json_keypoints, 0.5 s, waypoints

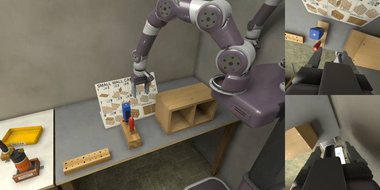R 381 -273 1178, -1 0 -100, -20 -98 0, 80. L 418 408 1099, 0 1 -100, 8 -100 -1, 66. Base. Camera -354 691 1659, 77 -29 -57, -37 -93 -2
{"right": {"points": [381.6, -273.5, 1297.8, 390.8, -224.4, 1177.8, 370.5, -322.5, 1177.9]}, "left": {"points": [418.0, 406.6, 1219.1, 421.3, 365.2, 1098.6, 414.3, 450.8, 1099.7]}, "base": [0.0, 0.0, 0.000]}

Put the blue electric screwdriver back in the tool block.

{"right": {"points": [381.7, -274.7, 1297.8, 390.2, -224.3, 1178.2, 371.2, -322.7, 1177.4]}, "left": {"points": [387.2, 293.0, 1291.1, 395.3, 250.8, 1171.1, 379.8, 335.3, 1171.2]}, "base": [0.0, -0.2, 0.000]}
